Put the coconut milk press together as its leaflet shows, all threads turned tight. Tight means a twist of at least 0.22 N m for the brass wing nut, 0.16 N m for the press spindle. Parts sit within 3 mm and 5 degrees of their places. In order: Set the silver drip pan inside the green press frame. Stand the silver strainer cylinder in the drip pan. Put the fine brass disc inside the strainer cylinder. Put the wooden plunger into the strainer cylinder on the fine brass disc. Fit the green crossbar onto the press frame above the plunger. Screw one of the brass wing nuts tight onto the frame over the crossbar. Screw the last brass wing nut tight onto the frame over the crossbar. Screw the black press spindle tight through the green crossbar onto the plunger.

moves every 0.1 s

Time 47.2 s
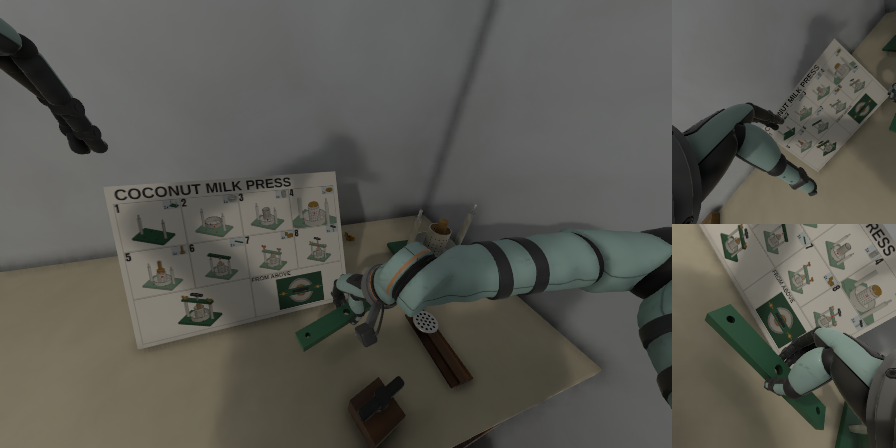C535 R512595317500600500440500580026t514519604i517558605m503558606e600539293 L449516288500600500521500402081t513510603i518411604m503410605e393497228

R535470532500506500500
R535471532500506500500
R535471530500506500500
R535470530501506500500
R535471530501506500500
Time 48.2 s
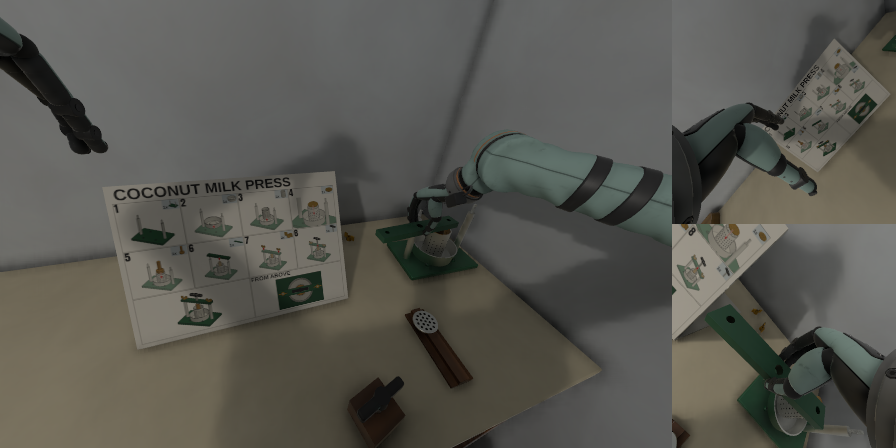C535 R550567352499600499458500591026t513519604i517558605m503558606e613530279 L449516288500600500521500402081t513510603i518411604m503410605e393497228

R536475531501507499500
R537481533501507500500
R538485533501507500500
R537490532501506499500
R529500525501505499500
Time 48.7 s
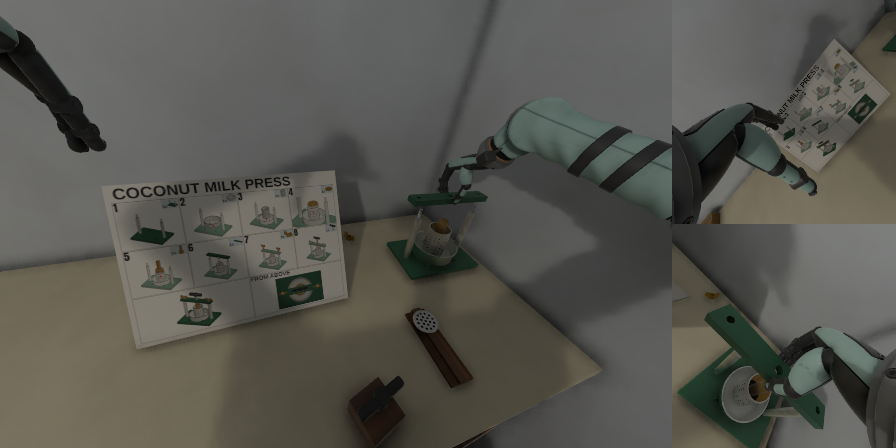C535 R569558369499600499469500595026t513519604i517558605m503558606e608530283 L449516288500600500521500402081t513510603i518411604m503410605e393497228

R518508516501504499500
R508506507
R501500500
R499498498
hold
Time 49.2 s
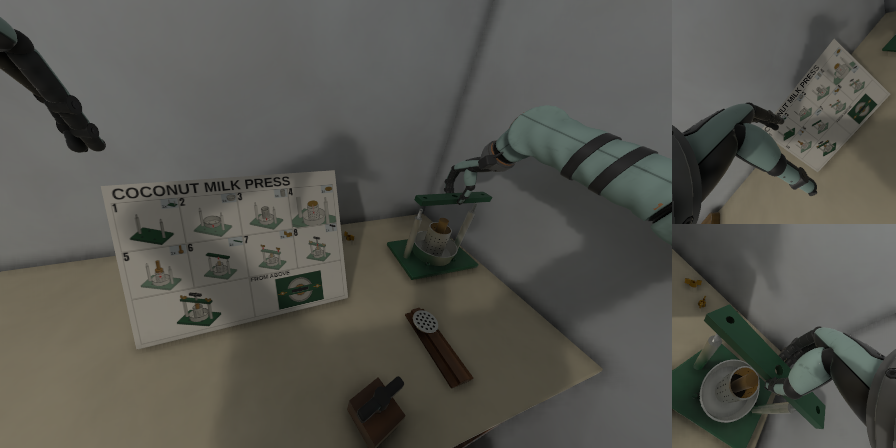C535 R577562376500600500473500596026t513519604i517558605m503558606e607532285 L449516288500600500521500402081t513510603i518411604m503410605e393497228

hold
Rt500529489
hold
hold
hold
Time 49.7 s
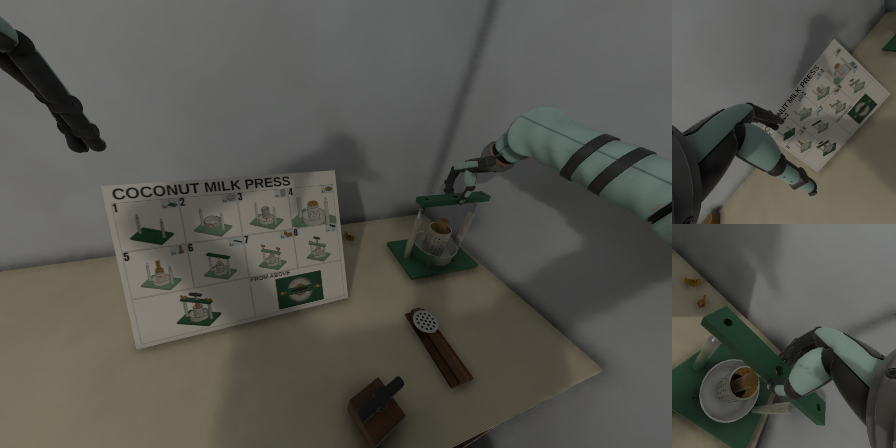C535 R577562376500600500473500596026t511519604i517557605m503558606e607532285 L449516288500600500521500402081t513510603i518411604m503410605e393497228

hold
R498495497
hold
R498495497
Rt504530489
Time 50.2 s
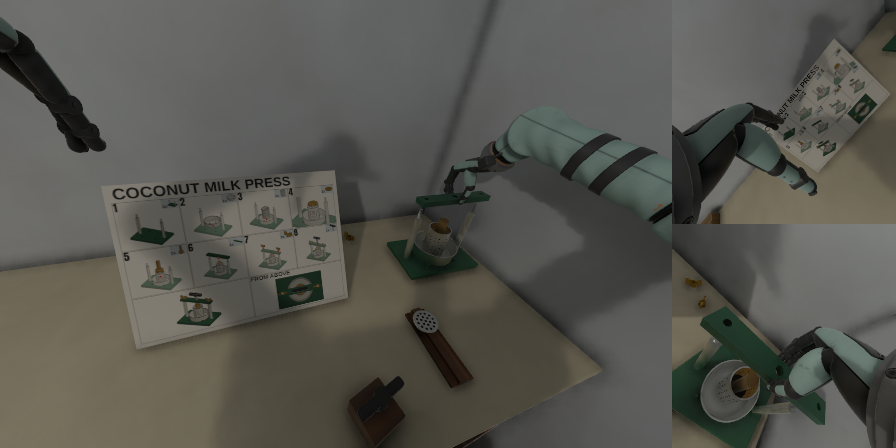C535 R576562376500600500473500596026t511519604i517557605m503558606e607532285 L449516288500600500521500402081t513510603i518411604m503410605e393497228

hold
hold
R498500499500502500500
R498504500500503500500
R498503500
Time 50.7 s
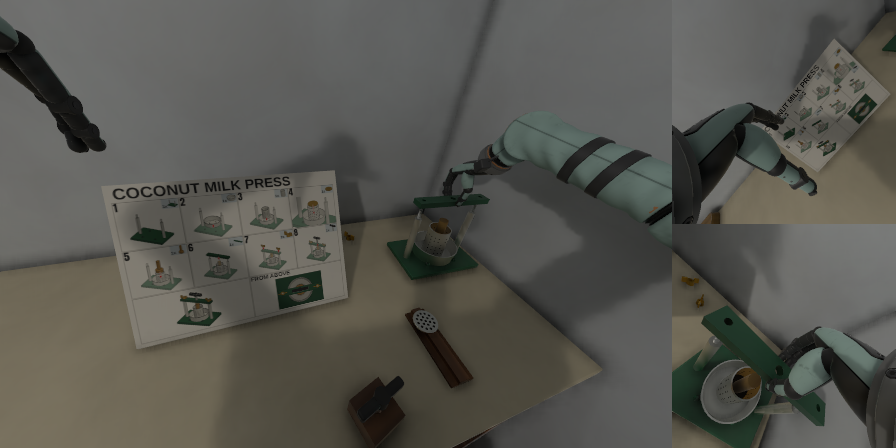C535 R576564376500600500475500597026t511519604i517557605m503558606e607533285 L449516288500600500521500402081t513510603i518411604m503410605e393497228

R499499499
R499502498
R499506498
R499504498
hold
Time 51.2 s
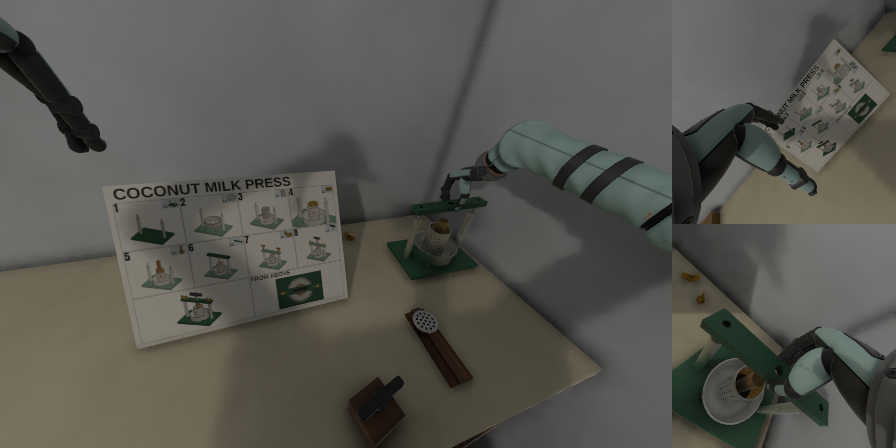C535 R576567377500600500475500597026t511519604i517557605m503558606e608534285 L449516288500600500521500402081t513510603i518411604m503410605e393497228

hold
R499496498
hold
hold
R499496498
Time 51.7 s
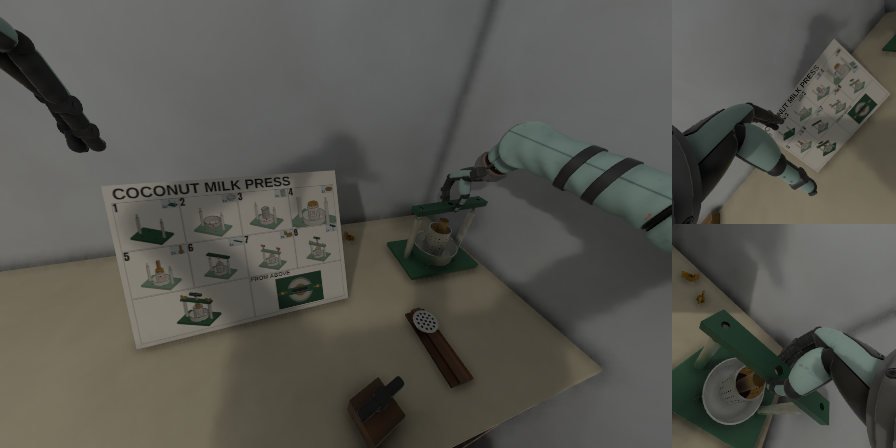C535 R576567376500600500475500597026t511519604i517557605m503558606e608534285 L449516288500600500521500402081t513510603i518411604m503410605e393497228

hold
hold
hold
R499490498
R500485497
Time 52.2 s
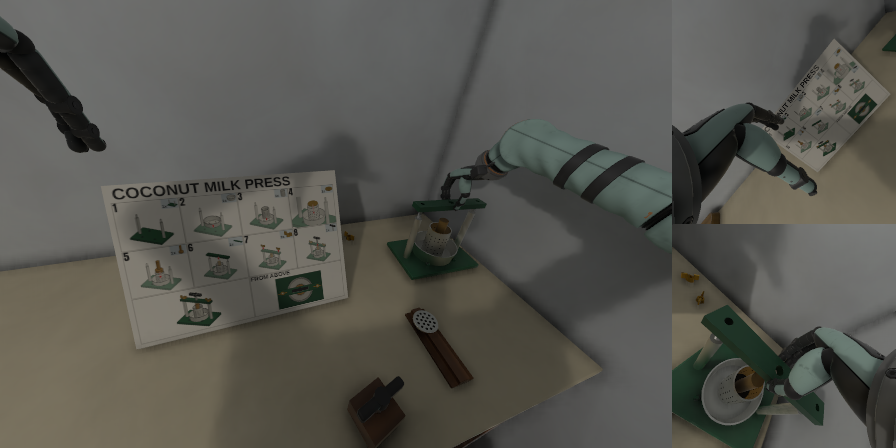C535 R576566376500600500475500597026t511519604i517557605m503558606e608534285 L449516288500600500521500402081t513510603i518411604m503410605e393497228

R499483497
R499484498
R499488498
Rt505530489
hold
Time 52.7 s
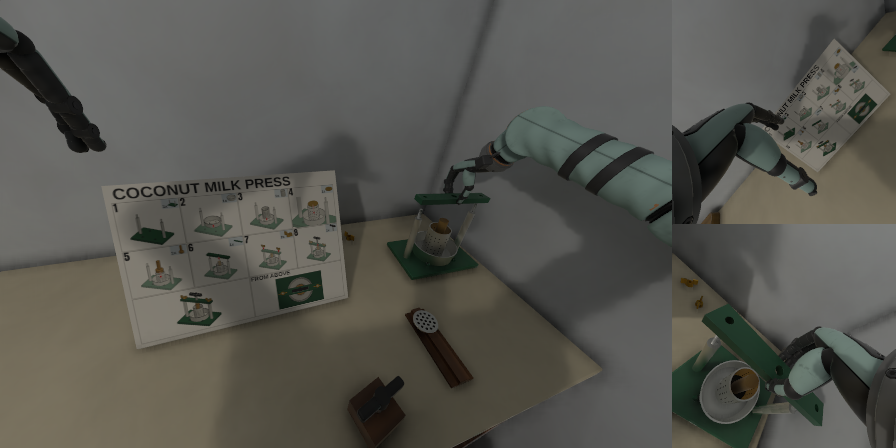C535 R576562376500600500475500597026t512519604i517557605m503558606e607532285 L449516288500600500521500402081t513510603i518411604m503410605e393497228

R499496498
hold
hold
R498500498501497497500
R498503499501496495500
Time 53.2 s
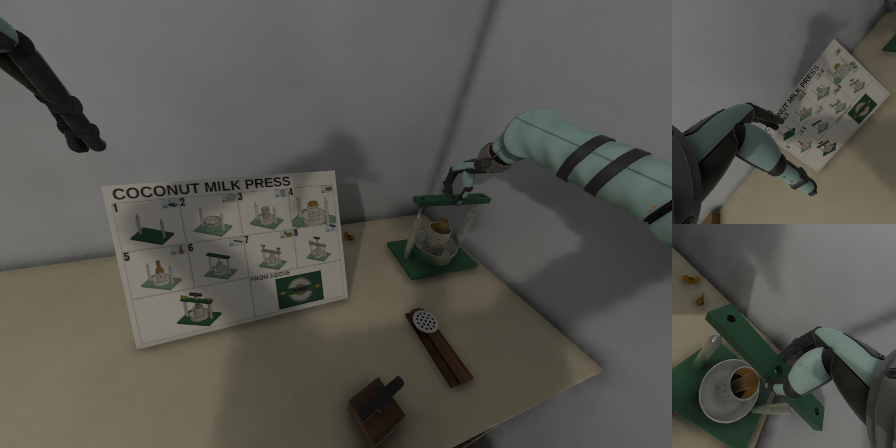C535 R576563376503600501473500596026t514519605i517557605m503557606e607533285 L449516288500600500521500402081t513510603i518411604m503410605e393497228

R499501499500497497500
R499499498t501530489
R499502498
R499506498
R499504498
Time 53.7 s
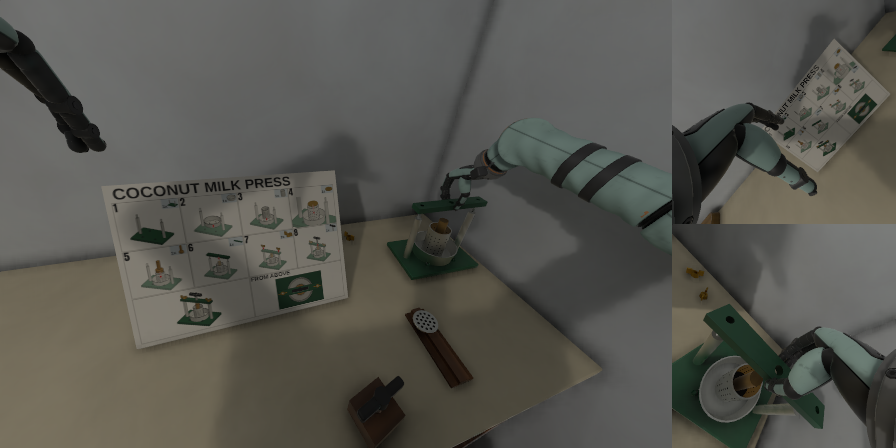C535 R576566377504600500471501596026t513519605i517557605m503557606e607534286 L449516288500600500521500402081t513510603i518411604m503410605e393497228

R499499498
hold
R499496498
hold
hold
hold
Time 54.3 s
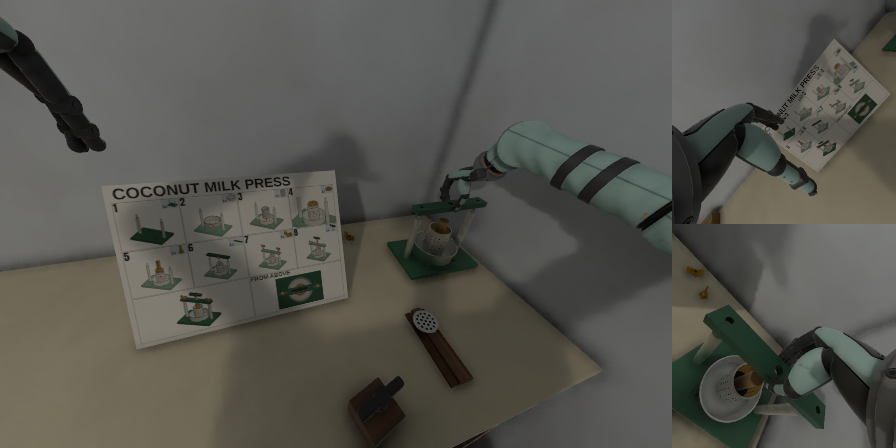C535 R576567377504600500471501596026t513519605i517557605m503557606e607534286 L449516288500600500521500402081t513510603i518411604m503410605e393497228

R499499498
R499503498e499500502
R499504497e499500501
R499503497e499502502
R499504498e499502501
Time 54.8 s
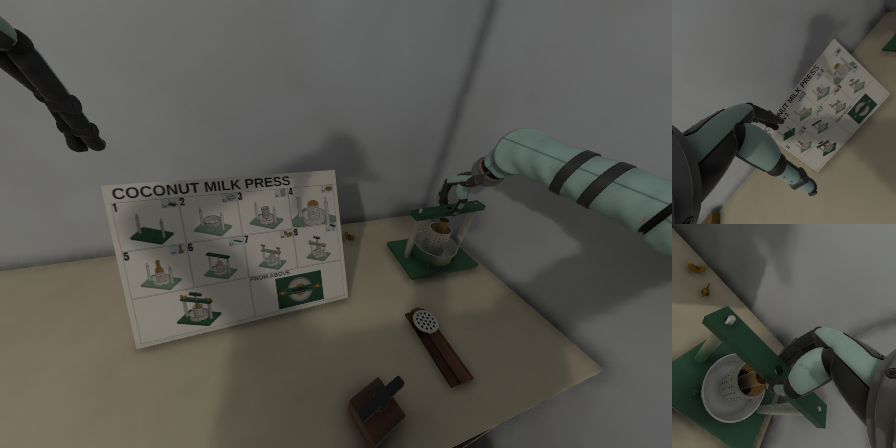C535 R576571376504600500471501596026t513519604i517557605m503557606e608534285 L449515288500600500521500402081t513510603i518411604m503410605e393497228

R499504498
hold
R500497498
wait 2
R499497498t501523493i500486496m500491496
Rt500508499i501495499m500497499
R499496498t500499500i500501500m500501500
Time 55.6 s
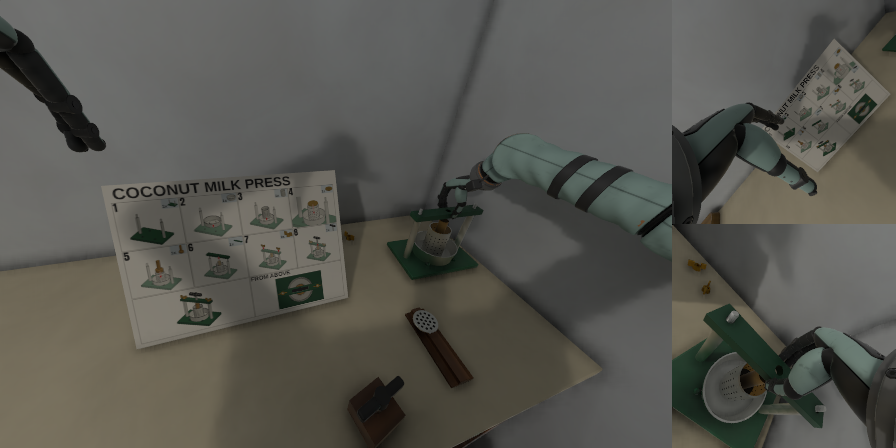C535 R576573376504600501471501596027t512518605i517558606m503558606e608535285 L449516288500600500521500402081t513510603i518411604m503410605e393497228

Rt500499500i500501500
Rt500499500i499502500m500502500
R499494498t500498500i500502500m500502500
R499475499t500495499i500505499m500505499
R499458499t500492499i500510499m500510499
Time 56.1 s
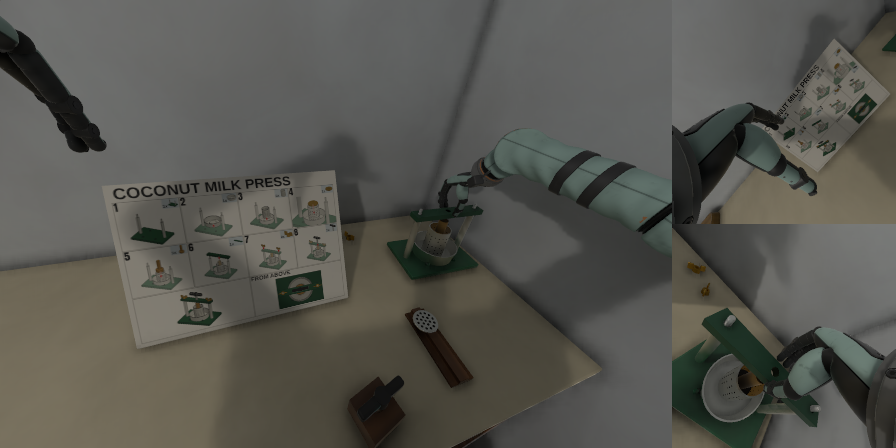C535 R576571377504600500471501596033t512516605i517561606m503561606e607533286 L449516288500600500521500402081t513510603i518411604m503410605e393497228

R499468498t500492500i501510500m501510500
Rm501507500
hold
Rt501500500
R500498498
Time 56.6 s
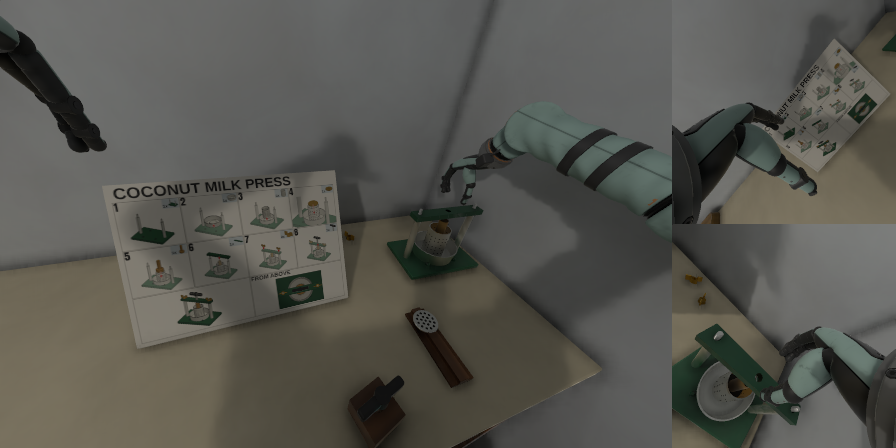C535 R576561377504600500471501596052t512507605i518571606m504571605e606531286 L449516288500600500521500402081t513510603i518411604m503410605e393497228

hold
Ri500501500m500499500
Rt500496501i499505501m500490497
R499498499t500489500i497512500m500475484
Rt500485499i496515498m501470469
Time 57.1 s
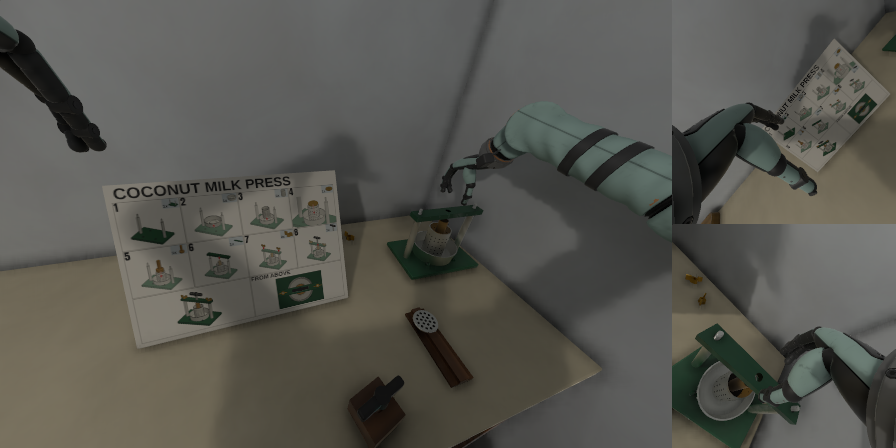C535 R576560376504600501471501596052t513505605i517575606m504565604e606531286 L449516288500600500521500402081t513510603i518411604m503410605e393497228

Rt500486498i496512497m502476466
Ri498507498m501489476
hold
Rm500499495
Rm500500496
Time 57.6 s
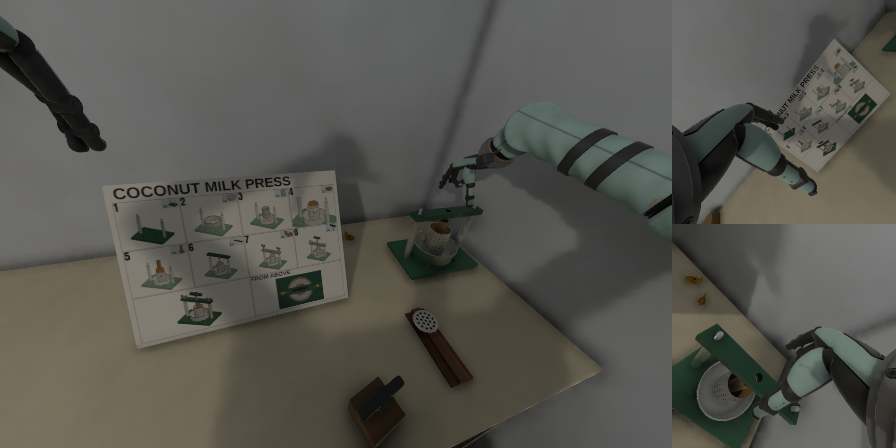C535 R576560377504600501471501596061t513489603i513589604m505536566e606531286 L449516288500600500521500402081t513510603i518411604m503410605e393497228

hold
B506505507
B515515519
B524525530
B528529535
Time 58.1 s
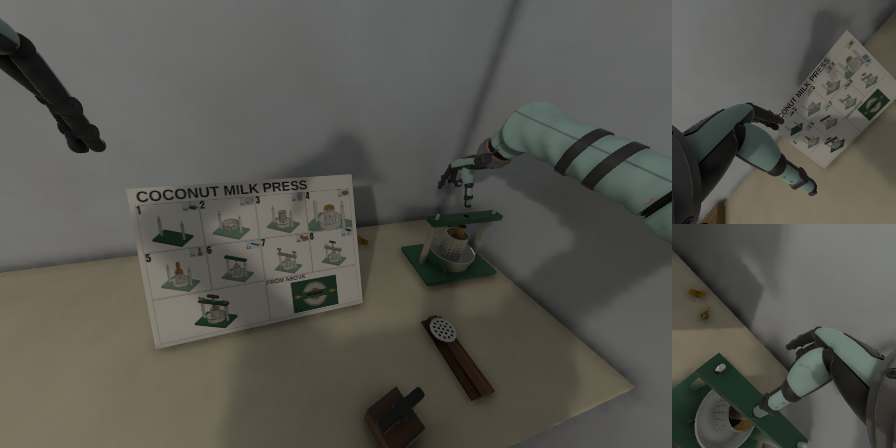C535 R575561377504600501471500596061t513489603i513589604m505536563e603532288 L448515288499600500521500402081t513510603i518411604m503410605e390498230

B526526532
B517516520
hold
hold
hold
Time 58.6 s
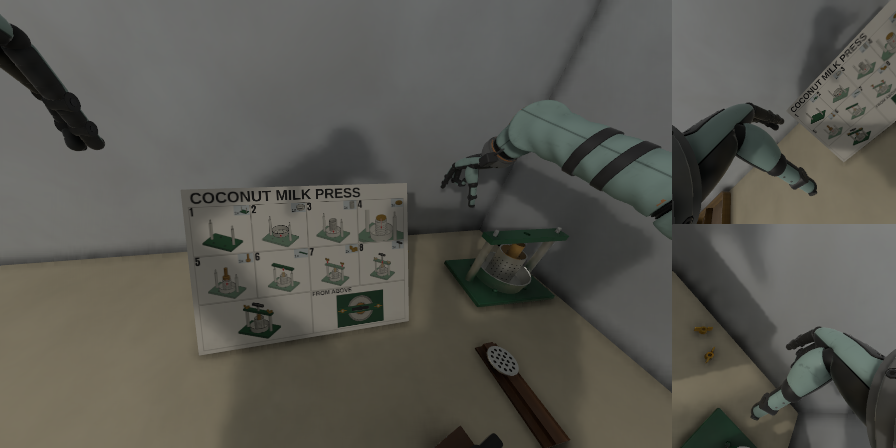C535 R577560375505600500471501596061t513489603i513589604m505536563e609531284 L450515287500600500520500402081t513510603i518411604m503410605e395496227

hold
hold
hold
hold
hold
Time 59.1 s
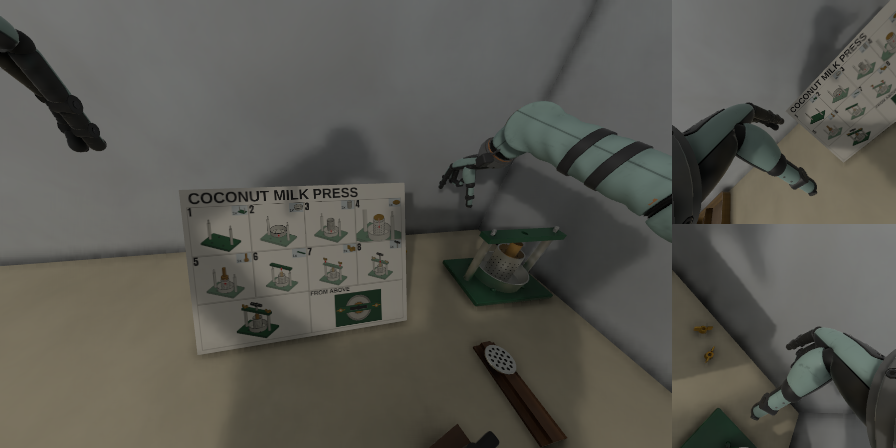C535 R576560376505600500471501596061t513489603i513589604m505536563e607531286 L449516288500600500521500402081t513510603i518411604m503410605e394497228

hold
hold
hold
hold
hold
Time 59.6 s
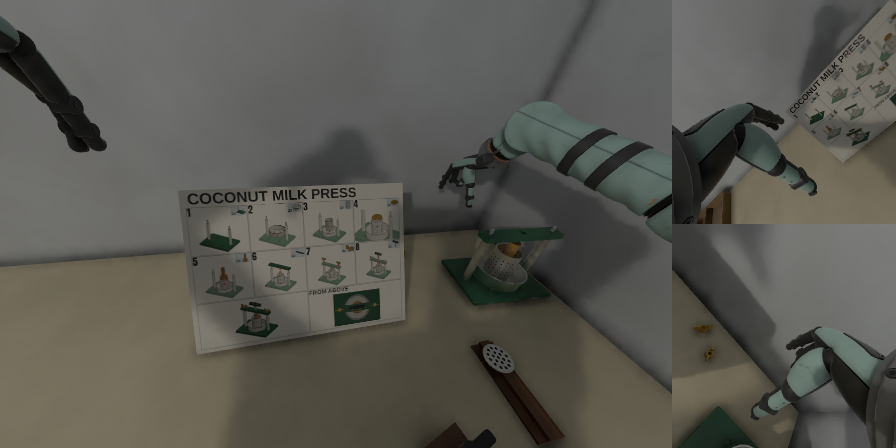C535 R576560377504600500471501596061t513489603i513589604m505536563e606531286 L449516288500600500521500402081t513510603i518411604m503410605e393497228

hold
hold
hold
hold
hold
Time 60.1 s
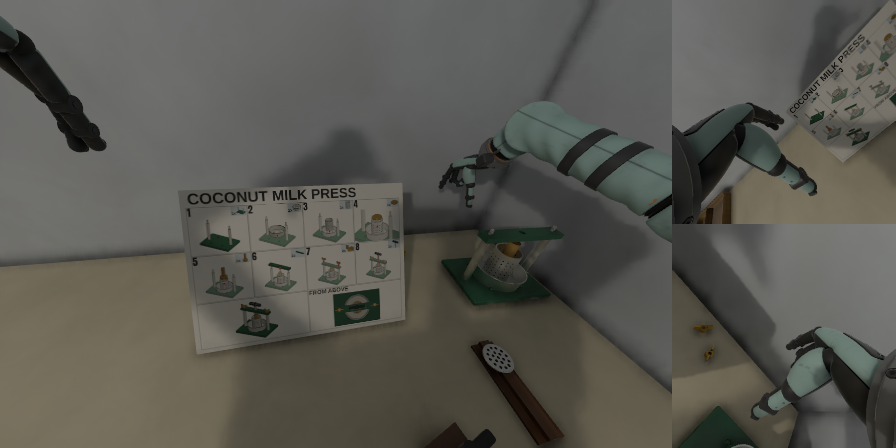C535 R576560377504600500471501596061t513489603i513589604m505536563e606531286 L449516288500600500521500402081t513510603i518411604m503410605e393497228

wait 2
R499498498t500502501i500498501
R493503500500496500500t500511502i500490502
R486508501500491500500t500514501
R479512503500487501500
R475515504500485501500i499496500
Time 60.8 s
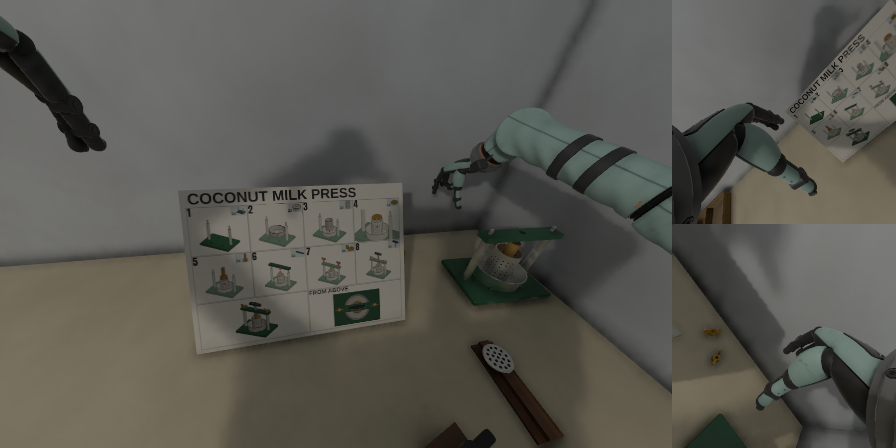C535 R571564378504600501460501592044t513501606i513580606m505536563e604533288 L449516288500600500521500402081t513510603i518411604m503410605e393497228

R474518504500484501500t500503499i499496500
R473519503500483501500t500496498i500496500
R473519503500483501500t500497500i500499500
R473519503500483501500t500507500i500493500m500500499
R473520504500483501500t500501500i500499500
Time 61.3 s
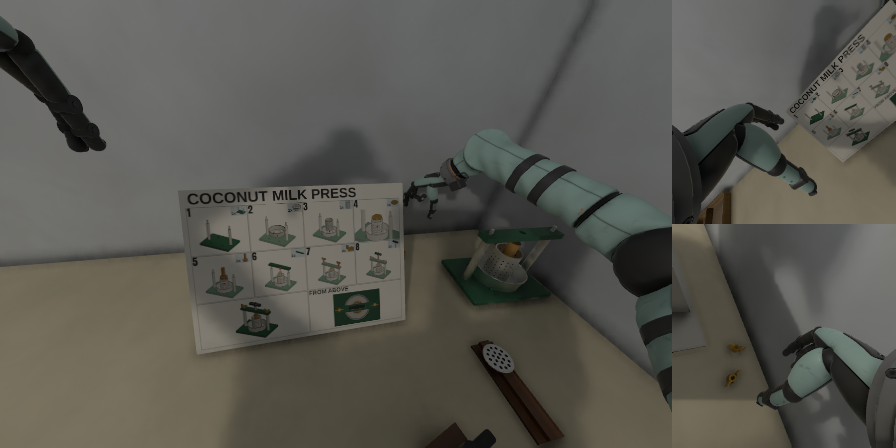C535 R556575380502600501433501574040t513503605i513575606m505536563e597541295 L449516288500600500521500402081t513510603i518411604m503410605e393497228

R473522504500484501500t500507500i500493500
R474523503500484500500t500498500i500502500
R474523503500483500500
R474525504500484501500
R474526504500485501500
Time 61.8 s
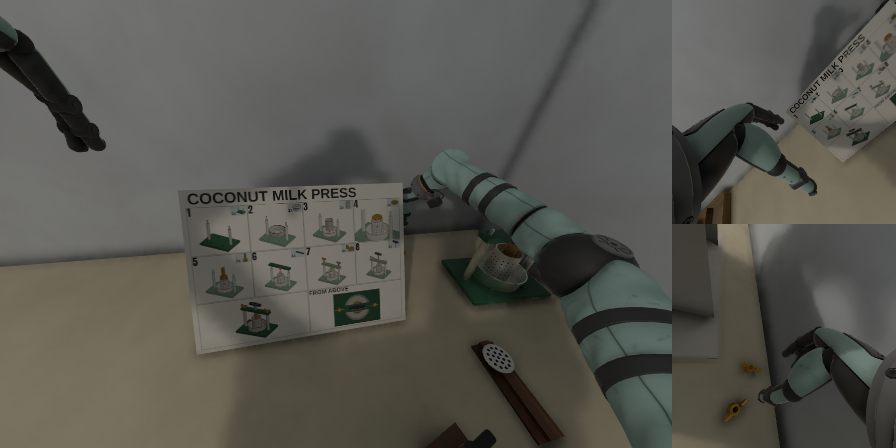C535 R542589383500600500413500550038t513505605i512574606m505536562e583550303 L449516288500600500521500402081t513510603i518411604m503410605e393497228

R481526501500488500500
R489524499500493499500
R495514498
R499503498
R500499498
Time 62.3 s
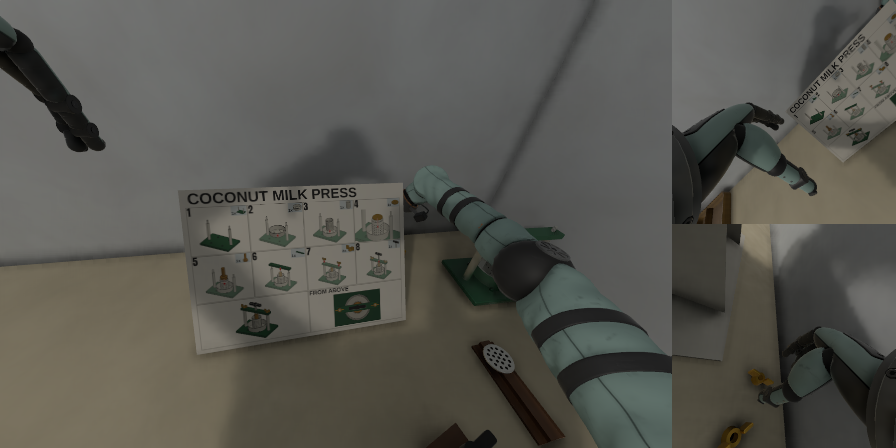C535 R536599384500600500408500539038t513504605i512574606m505536562e573555306 L449515288500600500521500402081t513510603i518411604m503410605e393497228

R500498498500499500500
hold
hold
hold
hold
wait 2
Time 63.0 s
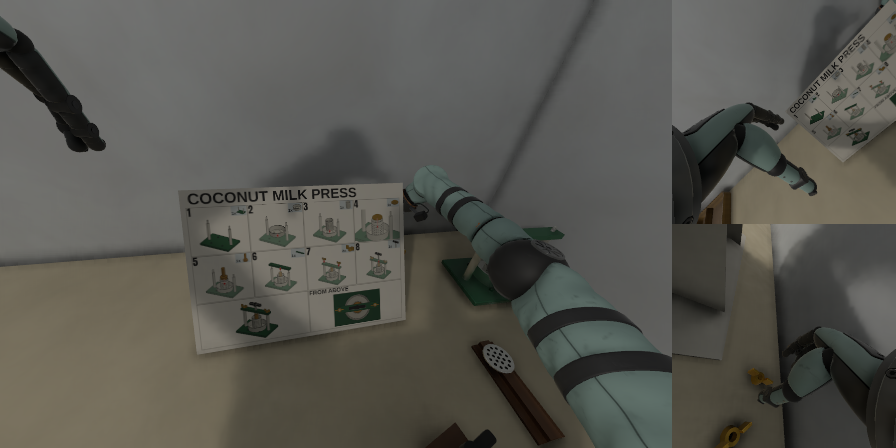C535 R536599384500600500407500538038t513504605i512574606m505536562e571555306 L449516288500600500521500402081t513510603i518411604m503410605e393497228

R500499497
R501499496
hold
R500498497
hold
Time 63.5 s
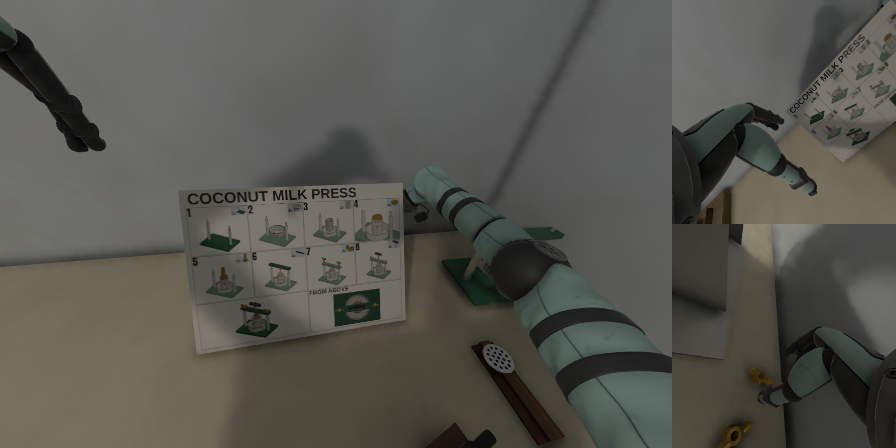C535 R536600384500600500407500538038t513504605i512574606m505536562e572556306 L449516288500600500521500402081t513510603i518411604m503410605e393497228

hold
R500510497501502500500t500502500i500497500
R500522496
R501523497t500502500i500497500m500500501
R500517498500501501500t500502500i500497500
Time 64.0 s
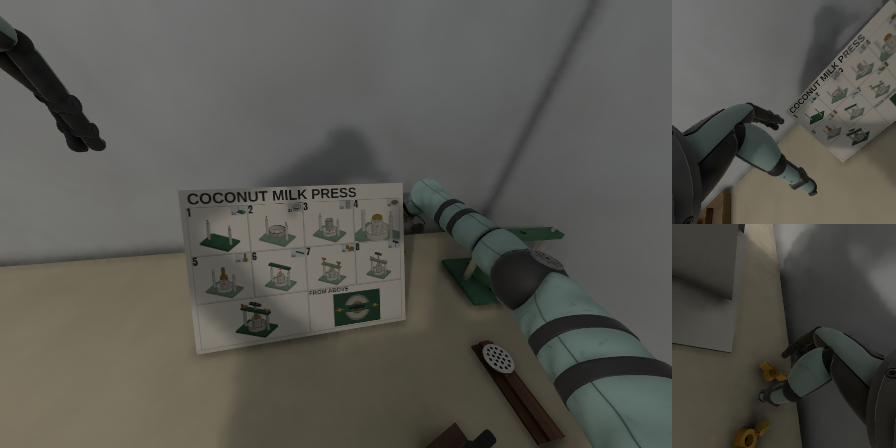C535 R536608384500600500408500540035t513506605i513571606m505536562e573560305 L449516288500600500521500402081t513510603i518411604m503410605e393497228

R500510497i500497500
R500504497t500502500i500497500
Rt500502500i500496500
Rt500502500i500495500
Rt500503500i500495500
Ri500495500
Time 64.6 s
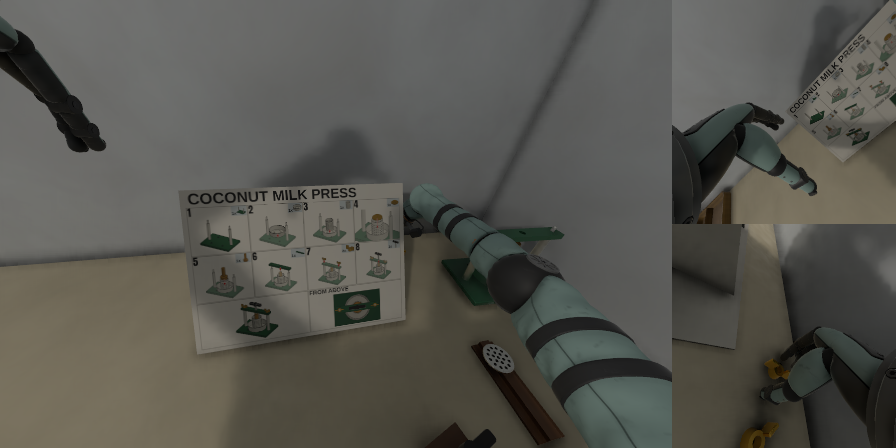C535 R536610384499600500409499540029t513509605i513564606m505536563e573562305 L449516288500600500521500402081t513510603i518411604m503410605e393497228

Rt500503500i500494500
Rt500504500i500493500
Ri500493500
Rt499504500i500492500
Rt500505499i501492499
Rt500505499i501492499
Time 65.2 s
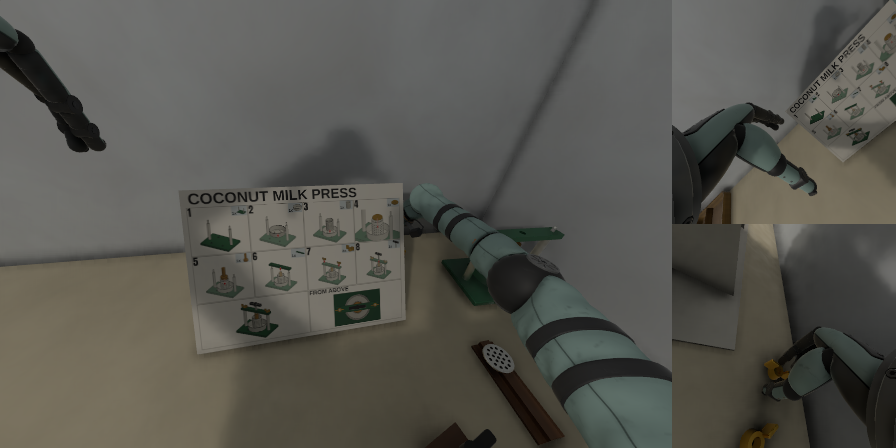C535 R536610384499600500409499540021t513513605i512557606m505536563e573562305 L449516288500600500521500402081t513510603i518411604m503410605e393497228

Rt500505500i501492500
Rt500504500i500495500
Rt500504500i500495499
Rt500505500i500497499
Rt499505500
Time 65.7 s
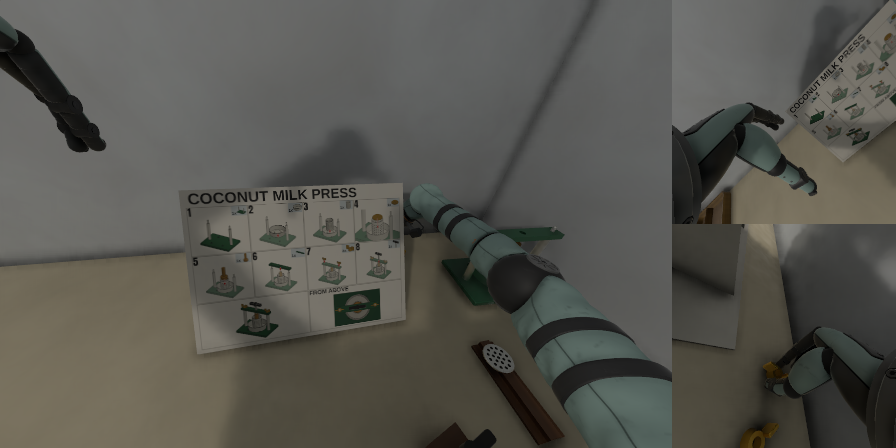C535 R536610384499600500409499540009t513521604i513548605m505536563e573562305 L449516288500600500521500402081t513510603i518411604m503410605e393497228

Rt500505500i500499500
Rt500503499i501497499m500500499
Rt500506498i501492497m500500498
Rt501510497i502488495m500500497
Ri502489496
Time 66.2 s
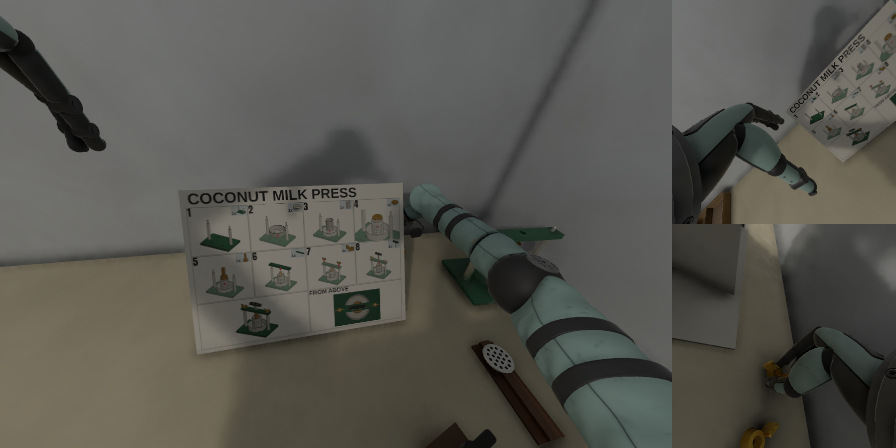C535 R536611384500600500409500540007t513522604i514547605m505536561e573562305 L449516288500600500521500402081t513510603i518411604m503410605e393497228

Rm500500497
hold
R500494497t501510498m500500497
R501482496500502500500e507489500
R504470495500506500500
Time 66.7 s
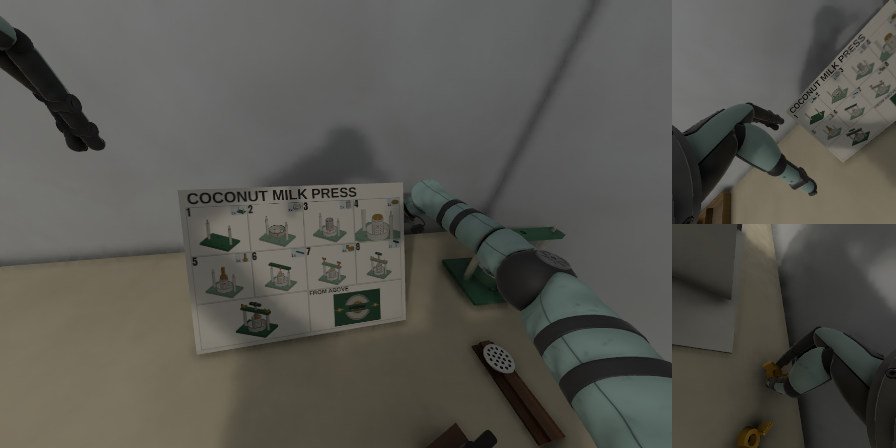C535 R537606383500600500410500543007t513522604i514546605m505537557e576559305 L449515288500600500521500402081t513510603i518411604m503410605e393497228

R510465492500512500500m500500497
R514466490500516500500
R515469489500517500500
R515471489500518501500i501491497m500501498
R514473490500518501500
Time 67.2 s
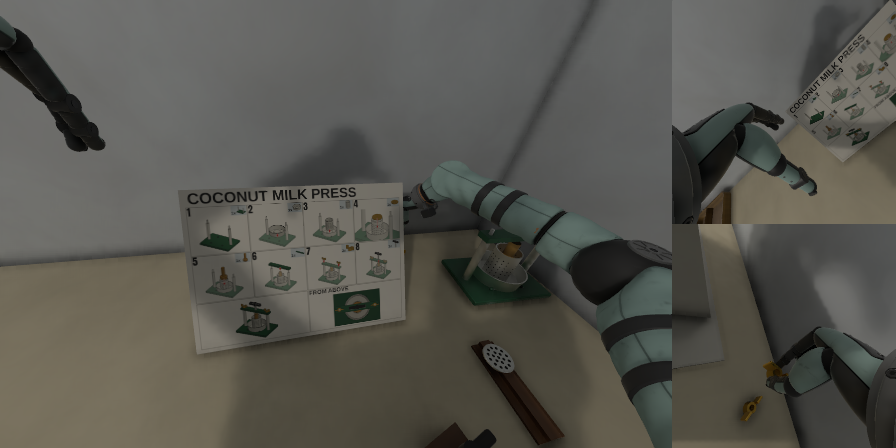C535 R544590379500600501427499568007t513522604i514547605m505537554e593548298 L449515288500600500521500402081t513510603i518411604m503410605e393497228

R514475490500518500500
R514479490499518500500
R514483490499518501500
R515487490500518501500
R515488490500518500500e509487491
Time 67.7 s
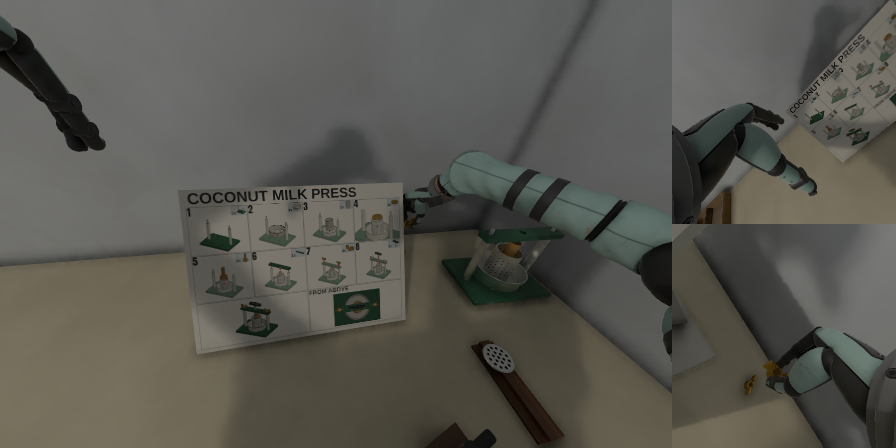C535 R552581374499600501455499589007t513523604i514547605m505538553e603539291 L449515288500600500521500402081t513510603i518411604m503410605e393497228

R514489490500518500500e508486490
R514489490500518500500
R514489490499518500500
R514489490499519500500
R514489490500519500500
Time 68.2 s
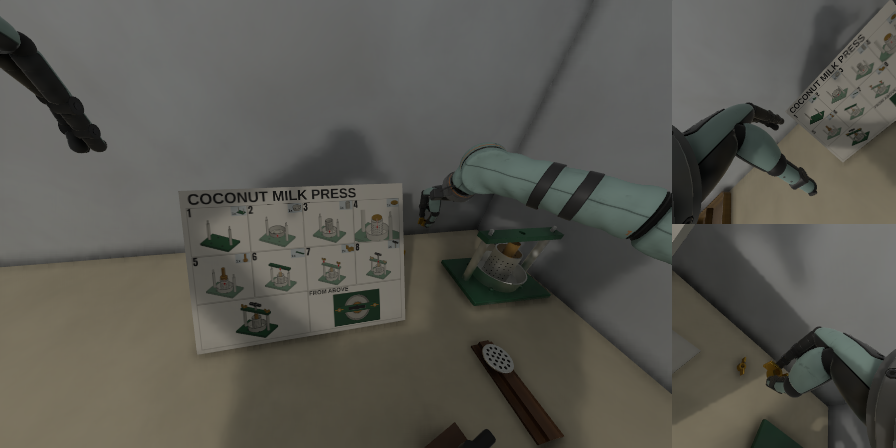C535 R560576370499600501485499599007t513523604i514547605m505538553e607533286 L449516288500600500521500402081t513510603i518411604m503410605e393497228

R514489490500518499500
R514488490500518499500
R514489490499518500500
R514489490499518500500
R514489490500518500500
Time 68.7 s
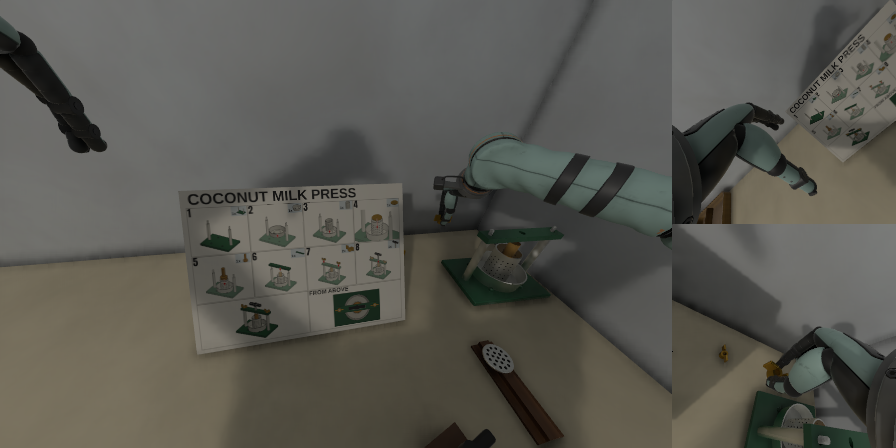C535 R568571365500600501523499597007t513523604i514547605m505538553e610529282 L449516288500600500521500402081t513510603i518411604m503410605e393497228

R514489490500518500500
R514489490500518500500
R514488490499518500500
R514488490499518499500t502510497
R514489491500518499500
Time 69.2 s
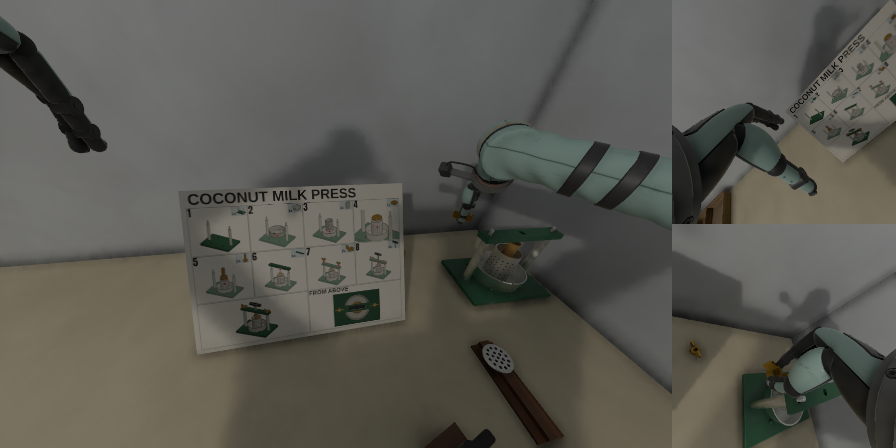C535 R577565360500600501555500584007t514523604i514547605m505538553e610527280 L449516288500600500521500402081t513510603i518411604m503410605e393497228

R514489491500518500500
R514490490499518500500
R514490490499518499500
R514490490500518499500
R514491490500518500500
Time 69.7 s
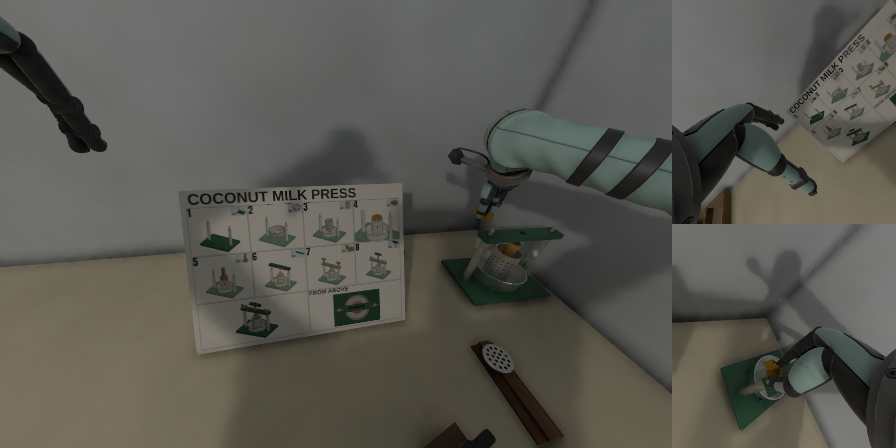C535 R585561355500600501580500560007t514523604i514547605m505538553e610524279 L449516288500600500521500402081t513510603i518411604m503410605e393497228

R514492490500518500500
R513496491499517500500
R510504492499514500500
R506510494500510499500
R503507497
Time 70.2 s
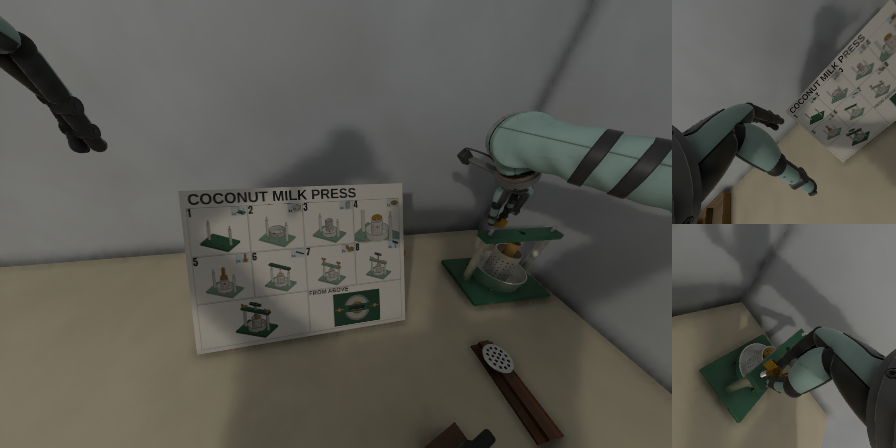C535 R590562352500600500592500539007t514523604i514547605m505538553e610523279 L449516288500600500521500402081t513510603i518411604m503410605e393497228

R501501498500501500500
hold
hold
R499498499t500509498i502490496
hold
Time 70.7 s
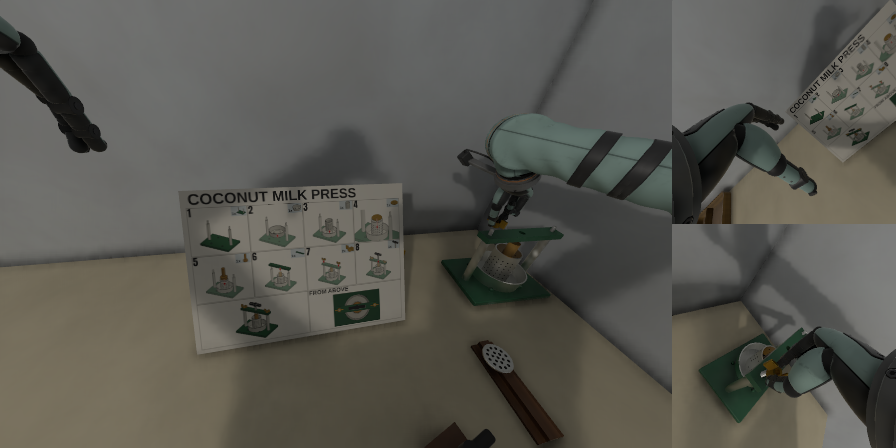C535 R591563352500600500593500538007t514523604i514547605m505538553e610523279 L449516288500600500521500402081t513510603i518411604m503410605e393497228

hold
hold
hold
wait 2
R499498500
hold
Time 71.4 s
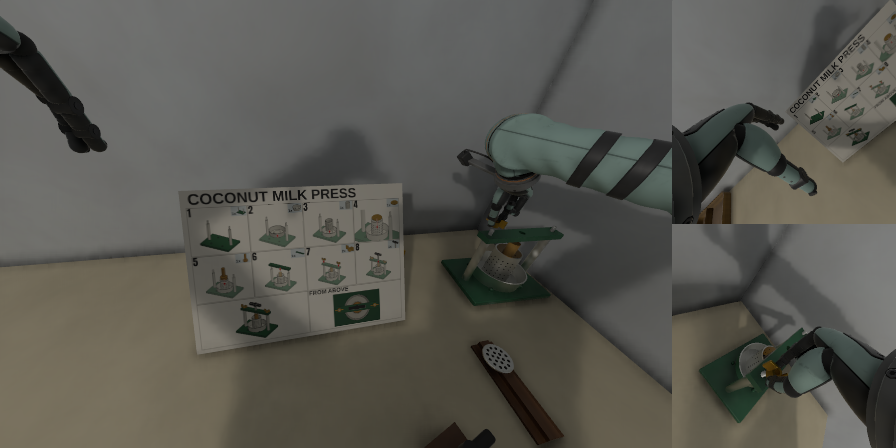C535 R591563352500600500593500538007t514522604i515546605m505538553e610523279 L449516288500600500521500402081t513510603i518411604m503410605e393497228

hold
hold
R503501500
R505503501
R504502501
